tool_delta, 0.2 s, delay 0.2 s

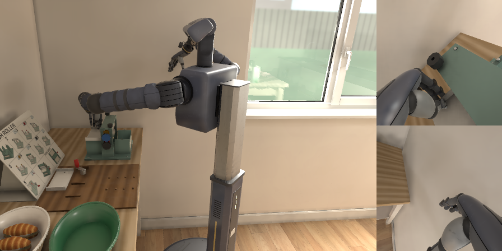R -58 316 1843, 0 100 0, -82 0 58, 96, tips 15 -12 123, 21 106 124, 4 106 125, -13 107 122, -28 104 102. L -500 615 1608, 3 100 0, -5 1 -100, 0, tips 16 -41 124, 22 -55 126, 4 -53 125, -13 -50 121, -27 -50 109. Base. Camera 731, 1 34 94, 100 -4 0

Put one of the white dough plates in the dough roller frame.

R500499500500500500500t500500500 L502500501500500507500t504458473i497531482m501511494r501505498l500499500 B500500500
